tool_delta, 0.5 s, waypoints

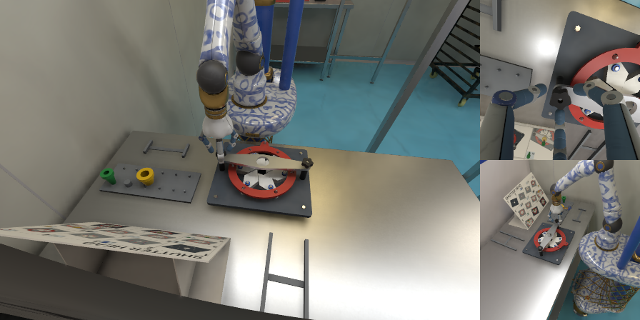R -69 499 499, 0 100 0, 92 0 -38, 48, tips 0 -32 146, 28 16 146, -28 16 146. Base. Camera 620, -1 73 68, 100 1 0

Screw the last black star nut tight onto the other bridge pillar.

R500500500500500366499t500500500i500500500m499500500
